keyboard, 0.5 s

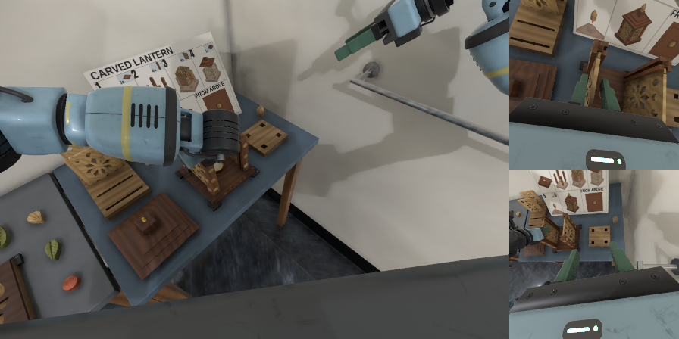R 191 187 466, -60 70 38, 55 1 84, 55. L -161 412 375, -48 75 46, 69 -1 72, 24. Base. Head -7 52. Camera 552, 0 79 62, 100 0 0

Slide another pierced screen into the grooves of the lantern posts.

L> d3 r45 s9 e1 z12
